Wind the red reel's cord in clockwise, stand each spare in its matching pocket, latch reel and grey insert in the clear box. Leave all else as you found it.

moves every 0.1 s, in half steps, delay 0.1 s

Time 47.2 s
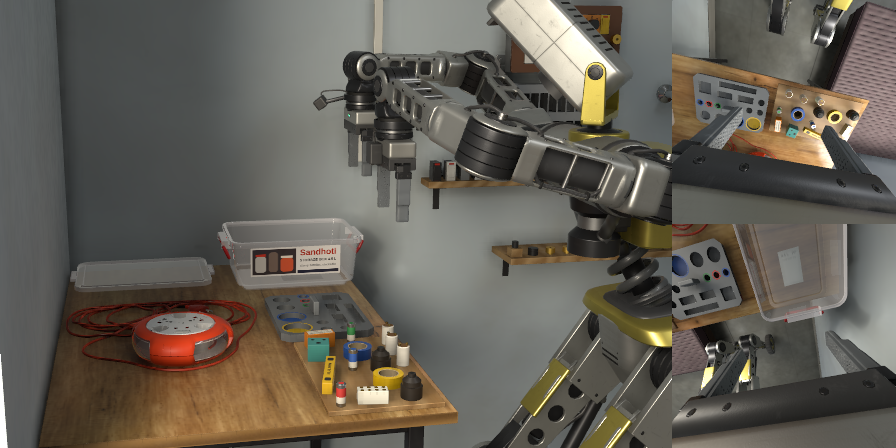C513 R518587752500600500479500598110e583537783 L529588653500600500521500402110e560550590

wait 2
R501500502
R503500503498502501500
R504500505498504501500
R505500506498504501500e511502504
R508500507498504501500e514504507
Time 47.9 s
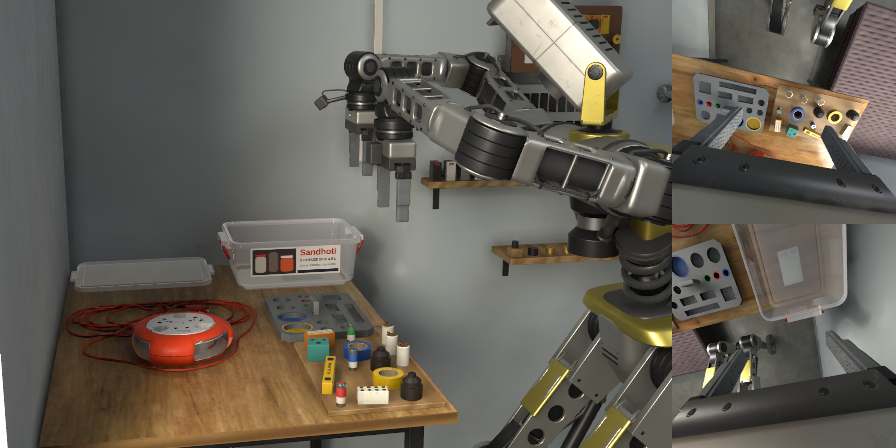C513 R519587753499600499481501598110e584538784 L529588653500600500521500402110e560550590

R510500508496506502500e515508509
R511502510496508502500e518512511
R513502509495508502500e518516511
R514502507494506501500e519518513
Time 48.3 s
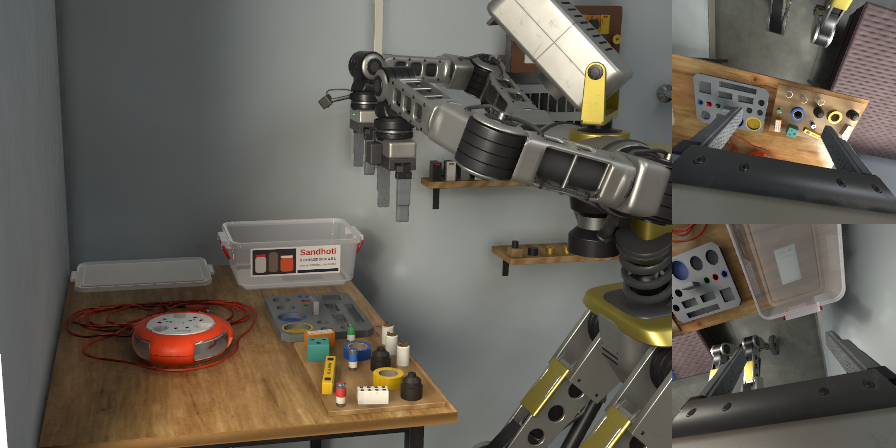C513 R520587755498600497485503599110e587540786 L529588653500600500521500402110e560550590

R514504507492506501500e519520513
R515508504492508501500e519524513
R513510500492508501500
R514508496492506501500
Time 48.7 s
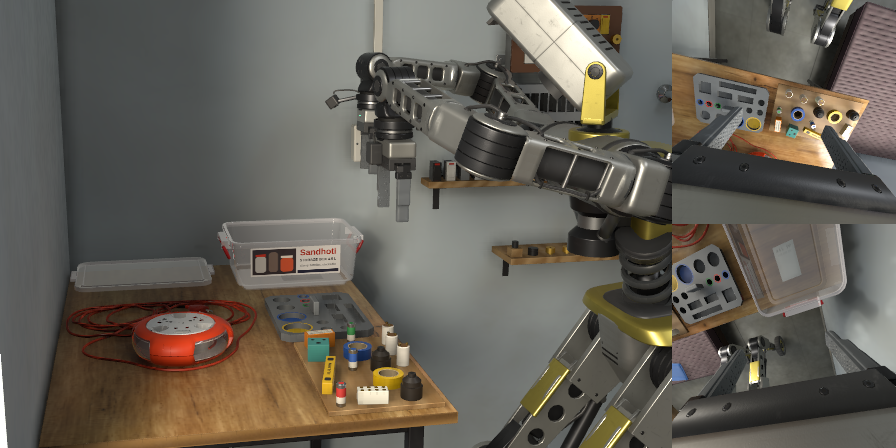C513 R524588756496600491490508599110e591545789 L529589653500600500521500402110e559550590

R512510492490504502500e512534512
R512510488490504502500e509536511
R510512484489502500500e507536510
R508510479489500500500e501536508
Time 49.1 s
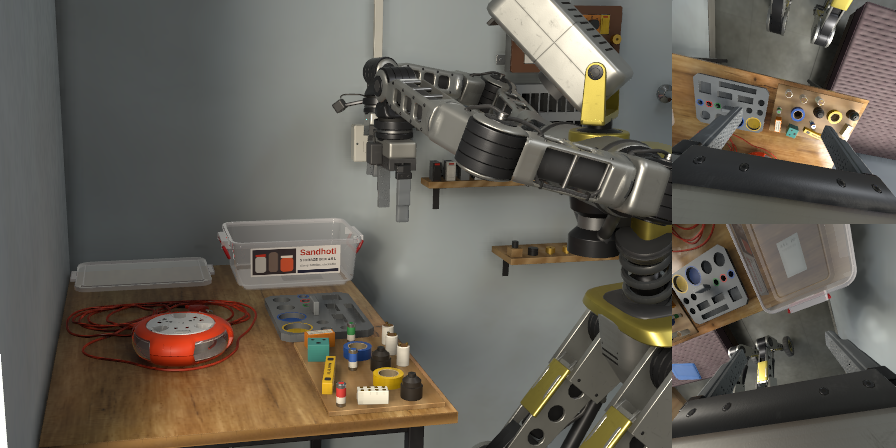C513 R526590755494599485494515599110e594551791 L529588653500600500521500402110e560550590

R505508473488500503500e496538506
R505508467490498502500e494536505
R505506463490496502500e488534503
R504504461492494501500e483532501
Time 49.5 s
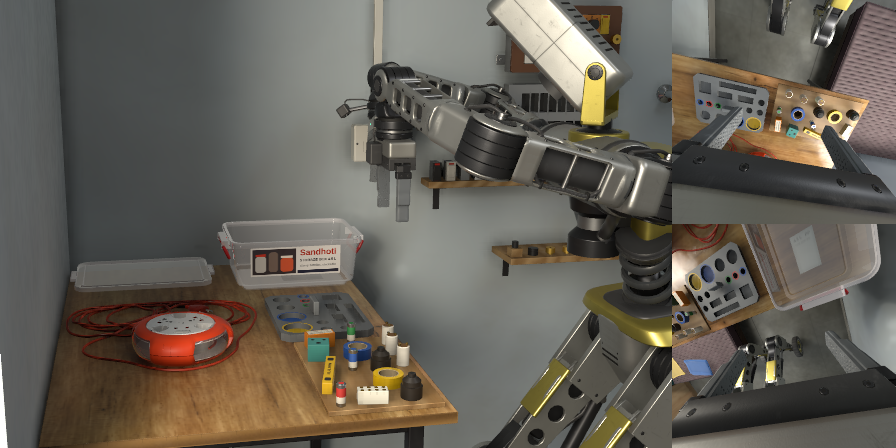C513 R528592749493597477493523597110e594559792 L529588653500600500521500402110e560550590

R501500458493492503500e476528500
R502498455495492502500e474522496
R501494453495490504500e473518495
R502492455498490505500e471516494
